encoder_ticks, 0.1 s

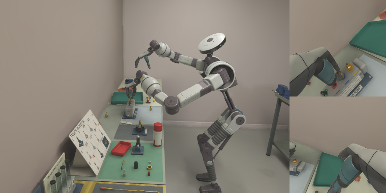R joints 122 53 -70 110 65 -97 63, 744 -251 407, 0 0 -100, 97 -23 0, 119, tips 21 -14 152, 30 130 154, 6 130 155. L joints 87 25 -52 95 39 -85 37, 837 20 166, 0 1 -100, -97 25 0, 2, tips 22 -43 153, 24 -75 154, 8 -56 79. Torso joints 437. Base. Camera 589 2072 834, 5 -95 -31, -100 -6 2
3433,2655,1250,3295,2792,948,2769,119,21,-14,152,30,130,154,6,130,155,3043,2331,1454,3128,2497,1084,2464,2,22,-43,153,24,-75,154,8,-56,79,437,0,0,2048

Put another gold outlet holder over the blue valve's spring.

3433,2655,1250,3295,2792,948,2769,119,21,-14,152,30,130,154,6,130,155,3043,2331,1454,3128,2497,1084,2464,10,22,-35,153,23,-81,154,8,-56,81,437,0,0,2048
